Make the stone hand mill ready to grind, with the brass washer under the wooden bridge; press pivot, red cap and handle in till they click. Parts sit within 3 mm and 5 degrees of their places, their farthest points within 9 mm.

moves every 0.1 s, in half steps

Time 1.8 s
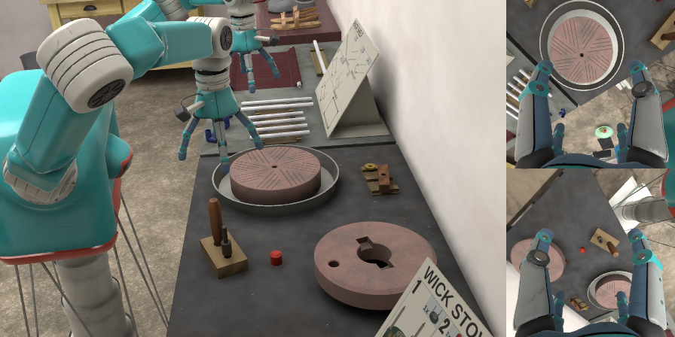C528 R477616491501600500484500599126t500427623i572500623m500572623r428500623e442552428 L488616587499600501516501401126t500573623i573500623m500427623r427500623e441575641

R498498501 L498498501
B501500496
B505500485
B510500469
R499498496 L501498496 B513499454
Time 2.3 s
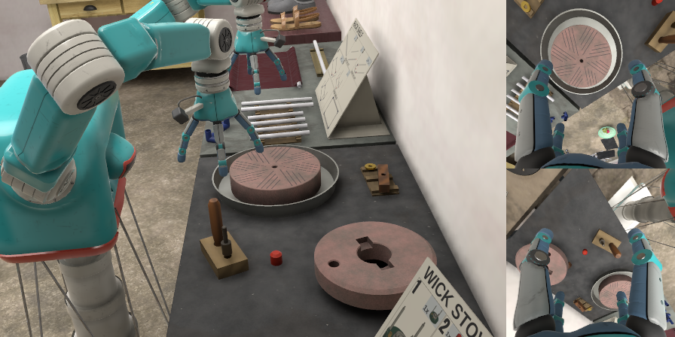C528 R477616487501600500490500600126t500427623i572500623m500572623r428500623e440552427 L493616582500600501510501400126t500573623i573500623m500427623r427500623e447576639

B517497443
B520496437
L501498497 B522494438
B523492442
R499498498 B522490450
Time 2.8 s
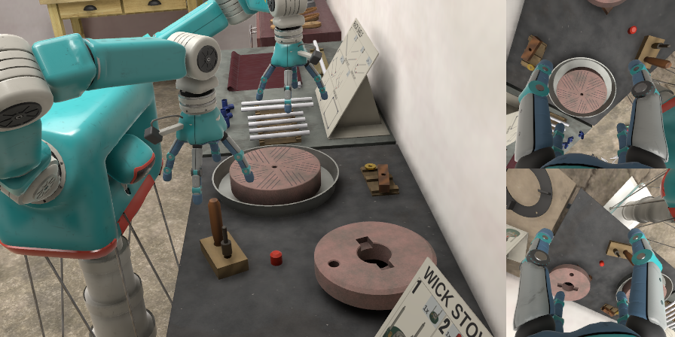C528 R472616464501600500518500598126t500427623i572500623m500572623r428500623e420552417 L514616550500600501482501402126t500573623i573500623m500427623r427500623e485576619

B520488458
B517486468
B514484480
L499496503 B510482493
R499496503 L497496505 B506481502
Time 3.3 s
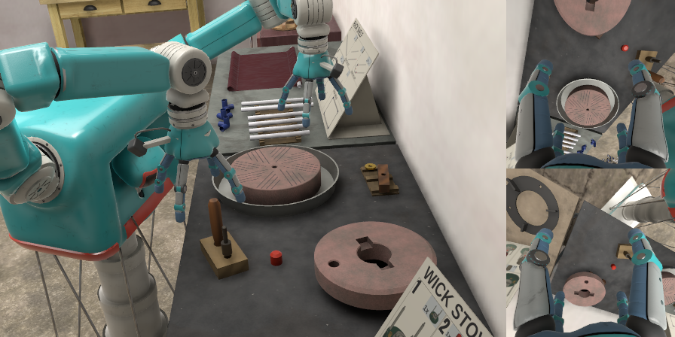C528 R470616454500600500531500595126t500427623i572500623m500572623r428500623e409552414 L524616534499600501469501405126t500573623i573500623m500427623r427500623e506575603

hold
hold
hold
R500498500
hold
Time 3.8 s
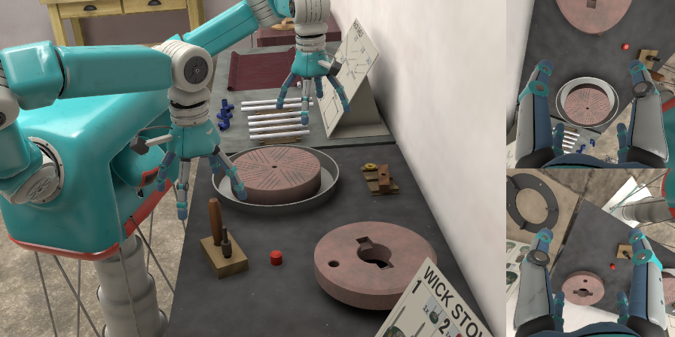C528 R470616455501600500530500595126t500427623i572500623m500572623r428500623e410552414 L523616536500600501470501405126t500573623i573500623m500427623r427500623e505575605

hold
hold
L487504494500498500500t500494500i494500500m500506500r506500500 B500500500
L477514487t500488500i488500500m500512500r512500500
L456524477500498500500t500489500i488500500m500512500r512500500
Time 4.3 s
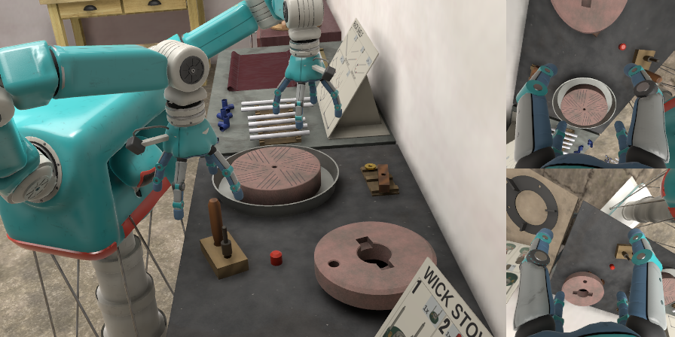C528 R468616455501600500531500595126t500427623i572500623m500572623r428500623e409552414 L518618533500600501470501405114t500564623i564500624m500436624r436500624e505576604

R501498502 L449534468500496500500t500491500i489500500m500511500r511500500
R506500500 L442546460500494500500t500494500i489500500m500511500r511500500
L428550456t500495500i489500500m500511500r511500500
L423550454498496501500t500495500i489500500m500511500r511500500
L425550451498496501500t500494500i489500500m500511500r511500500
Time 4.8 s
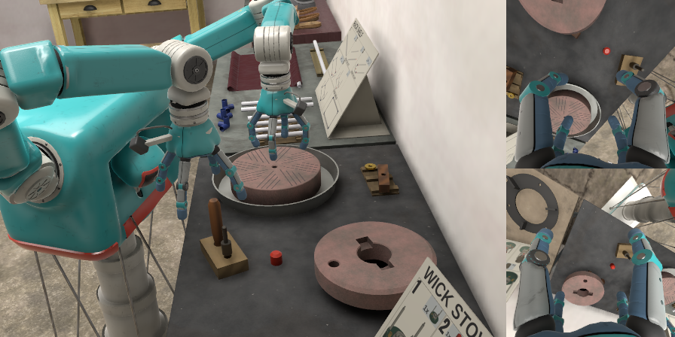C528 R470616455501600500531500595126t500427623i572500623m500572623r428500623e410552414 L502632522500600501475500403089t500554624i548500623m500452624r452500623e507578596

L427550451500496500500t500492500i489500500m500511500r511500500
L427550451500496500500t500491500i488500500m500512500r512500500
L425550451498496501500t500491500i495500500m500505500r505500500e493508435
L427552453498496501500t500492500i495500500m500505500r505500500
R496498499 L430556454t500492500i499500500m500501500r501500500
